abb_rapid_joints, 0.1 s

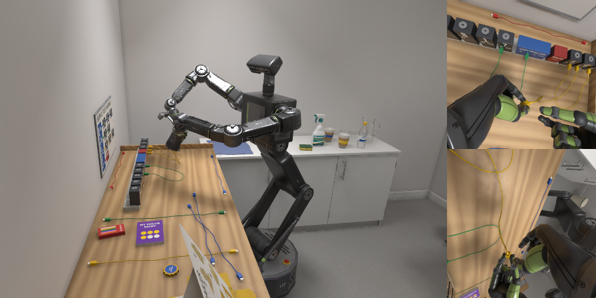R joints -43 133 15 98 -14 57 -40, 453 -248 187, 42 76 -50, -75 -3 -67, 13, tips 15 27 125, 15 67 126, 7 44 74, -10 40 66, -21 39 60. L joints 78 -6 -75 59 83 -73 86, 485 -207 164, -53 -58 -62, -74 -3 67, 1, tips 17 -34 125, 16 -56 126, 6 -45 63, -10 -43 56, -22 -42 51. Torso joints 439. Base. Camera 1130 1360 781, -49 -80 -35, -86 51 3
T_ROB_R: MoveAbsJ [-42.6,132.9,15.0,98.0,-13.8,57.4,-39.9], vmax, fine, tool0;
T_ROB_R: g_MoveTo 12.9;
T_ROB_R: Set_thumb [14.7,27.1,124.8];
T_ROB_R: Set_index [15.4,66.5,125.6];
T_ROB_R: Set_middle [6.6,43.5,73.8];
T_ROB_R: Set_ring [-9.8,40.4,66.1];
T_ROB_R: Set_little [-21.0,38.7,60.1];
T_ROB_L: MoveAbsJ [78.5,-6.2,-75.4,58.6,82.8,-73.0,85.7], vmax, fine, tool0;
T_ROB_L: g_MoveTo 1.1;
T_ROB_L: Set_thumb [16.6,-34.4,124.8];
T_ROB_L: Set_index [16.4,-56.2,125.8];
T_ROB_L: Set_middle [6.5,-44.7,62.6];
T_ROB_L: Set_ring [-10.1,-43.2,55.9];
T_ROB_L: Set_little [-22.0,-42.2,50.8];
Set_torso [438.9];
Set_base [0.0,0.0,0.0];

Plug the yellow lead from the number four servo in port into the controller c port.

T_ROB_R: MoveAbsJ [-45.2,134.6,16.6,97.1,-13.4,56.0,-40.1], vmax, fine, tool0;
T_ROB_R: g_MoveTo 13.0;
T_ROB_R: Set_thumb [14.8,27.1,124.8];
T_ROB_R: Set_index [15.4,66.7,125.6];
T_ROB_R: Set_middle [6.6,43.6,73.4];
T_ROB_R: Set_ring [-9.9,40.5,66.2];
T_ROB_R: Set_little [-21.1,39.1,59.7];
T_ROB_L: MoveAbsJ [78.5,-6.2,-75.4,58.7,82.8,-73.0,85.8], vmax, fine, tool0;
T_ROB_L: g_MoveTo 0.0;
T_ROB_L: Set_thumb [18.5,-46.4,120.8];
T_ROB_L: Set_index [18.4,-42.3,120.8];
T_ROB_L: Set_middle [6.4,-44.7,63.3];
T_ROB_L: Set_ring [-10.6,-42.6,55.9];
T_ROB_L: Set_little [-21.6,-42.1,50.8];
Set_base [-0.1,-0.1,0.0];
